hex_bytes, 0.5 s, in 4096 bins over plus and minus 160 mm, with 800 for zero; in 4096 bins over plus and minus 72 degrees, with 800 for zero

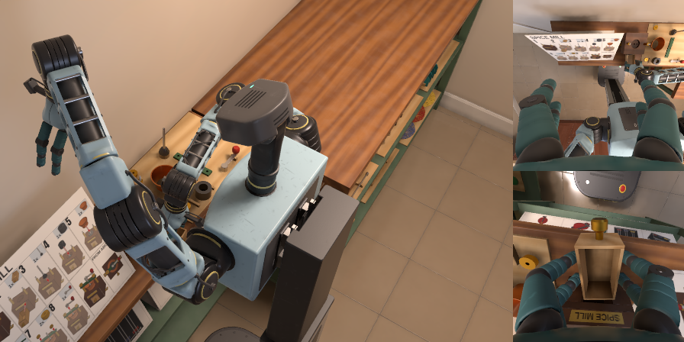R -98 1521 1064, -11 99 4, -38 -1 -93, 50, tips 19 -31 130, 19 34 131, -19 34 131, -19 -32 131. L -274 989 891, 0 100 0, 51 0 86, 112, tips 19 66 131, 19 -66 131, -19 -66 131, -19 66 131. Base. Camera 1572, 7 76 65, 100 -9 0

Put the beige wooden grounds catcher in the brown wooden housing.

7A37E48027FB7F083BAF9800800800800800800800800800800800800800800800800800800000800800800800800800800800800800800800800800800
